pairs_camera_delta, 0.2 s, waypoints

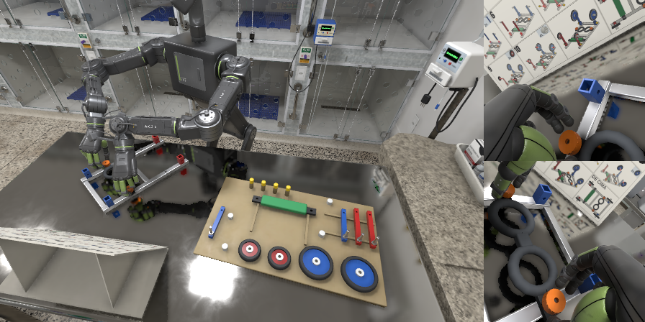R -550 5 981, -1 76 65, -10 64 -76, 34, tips 14 22 124, 24 71 125, 6 71 125, -10 40 66, -22 39 60. L -409 96 885, 0 76 65, -12 -65 75, 33, tips 9 -24 124, 24 -71 125, 7 -71 125, -10 -40 66, -21 -39 60. Base. Camera 725, 1 -73 -69

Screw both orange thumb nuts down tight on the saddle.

R: position x=+1 y=+1 z=+1 rotation rx=+0.2 ry=+0.0 rz=-0.1 grip=+1 thumb thumb_x=+0 thumb_y=-1 thumb_z=+0 index index_x=+1 index_y=+0 index_z=+0 middle middle_x=+0 middle_y=+0 middle_z=+0 ring ring_x=+0 ring_y=+0 ring_z=+0 little little_x=+0 little_y=+0 little_z=+0 | L: position x=-2 y=+1 z=+1 rotation rx=+0.3 ry=+0.1 rz=-0.1 grip=+1 thumb thumb_x=+9 thumb_y=+2 thumb_z=+1 index index_x=+0 index_y=+0 index_z=+0 middle middle_x=+0 middle_y=+0 middle_z=+0 ring ring_x=+0 ring_y=+0 ring_z=+0 little little_x=+0 little_y=+0 little_z=+0
